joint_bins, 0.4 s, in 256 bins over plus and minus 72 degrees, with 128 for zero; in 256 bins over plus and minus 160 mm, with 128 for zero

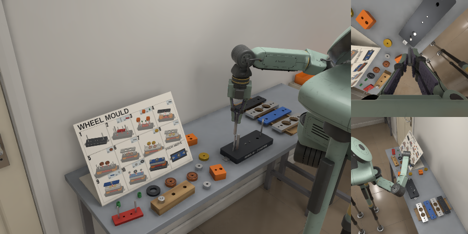R joints 67 112 -62 125 -56 98 111, 554 26 209, 0 0 -100, -71 -71 0, 9. Torso joints 618. Base. Camera -231 863 865, 71 -50 -50, -57 -82 0

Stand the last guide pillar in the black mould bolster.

150 129 127 118 127 132 162 1 128 128 128 128
